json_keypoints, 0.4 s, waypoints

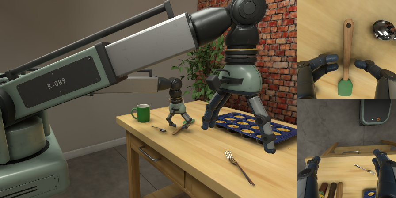R 457 -525 244, 0 0 -100, 0 100 0, 126, tips 0 -75 146, 12 74 147, -12 74 147. L 765 20 13, 15 0 -99, -45 89 -7, 34, tips 0 26 129, 12 -25 130, -12 -25 131. Camera 82 -785 421, 51 83 -23, 85 -53 -2
{"right": {"points": [457.3, -524.9, 363.9, 457.2, -597.9, 243.9, 457.3, -451.8, 244.0], "thumb": [0.0, -74.9, 145.6], "index": [11.5, 73.6, 146.8], "middle": [-11.5, 73.6, 146.7]}, "left": {"points": [747.6, 20.5, 132.2, 753.0, 44.4, 11.6, 777.6, -3.8, 15.3], "thumb": [0.0, 26.2, 129.4], "index": [11.5, -25.1, 130.2], "middle": [-11.5, -25.3, 130.6]}}

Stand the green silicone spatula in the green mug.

{"right": {"points": [457.0, -524.8, 364.1, 457.0, -597.8, 244.0, 457.0, -451.7, 244.1]}, "left": {"points": [747.0, 21.0, 112.2, 752.3, 45.0, -8.3, 777.0, -3.4, -4.6], "thumb": [0.0, 26.2, 130.3], "index": [11.5, -25.2, 130.2], "middle": [-11.5, -26.0, 130.1]}}
